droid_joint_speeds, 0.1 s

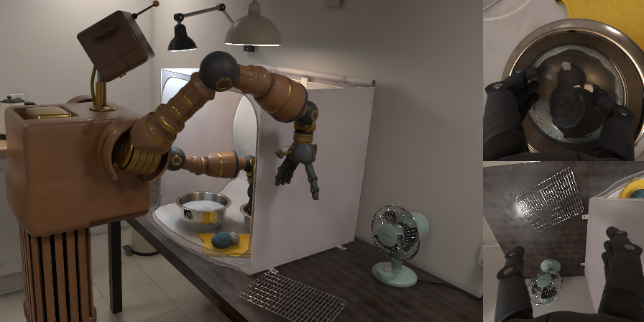R joints -19 141 99 -41 65 96, 508 -450 363, 0 0 -100, 0 100 0, 126, tips 0 -75 145, 23 74 147, 0 74 147, -23 74 147. L joints 59 -14 29 21 -79 -16, 729 -35 64, 5 -48 -88, -90 36 -26, 79, tips 0 50 145, 23 -47 147, 0 -47 147, -23 -47 147. Torso joints 714. Camera -423 -1406 816, 57 77 -28, 81 -58 6

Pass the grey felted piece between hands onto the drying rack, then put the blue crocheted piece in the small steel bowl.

[0.01, 0.00, 0.01, 0.00, 0.00, 0.01, 0.00, 0.000, 0.000, 0.000, 0.000, 0.000, 0.000, 0.000, 0.000, 0.000, 0.000, 0.000, 0.000, 0.02, 0.00, -0.10, 0.01, 0.07, -0.02, 0.37, 0.000, 0.000, 0.000, 0.000, 0.000, 0.000, 0.000, 0.000, 0.000, 0.000, 0.000, 0.000, 0.000]
